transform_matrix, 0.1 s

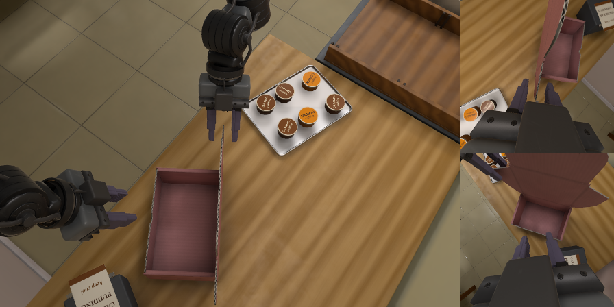R 458 -209 1062, 3 49 -87, 100 -6 0, 36. L 387 29 995, 42 -26 -87, -52 -85 0, 36. Base. Camera 708 -153 1721, -34 22 -91, 49 87 2
right matrix: 0.056 0.998 0.031 0.458 0.870 -0.064 0.488 -0.209 0.489 0.000 -0.872 1.062; gripper: 0.036
left matrix: 0.742 -0.522 0.421 0.387 -0.455 -0.853 -0.256 0.029 0.492 -0.001 -0.870 0.995; gripper: 0.036
base: 0.000 0.000 0.000

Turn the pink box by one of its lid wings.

right matrix: 0.056 0.998 0.031 0.458 0.870 -0.064 0.488 -0.209 0.489 -0.001 -0.872 1.062
left matrix: 0.742 -0.522 0.421 0.389 -0.455 -0.853 -0.257 0.027 0.493 -0.001 -0.870 0.990
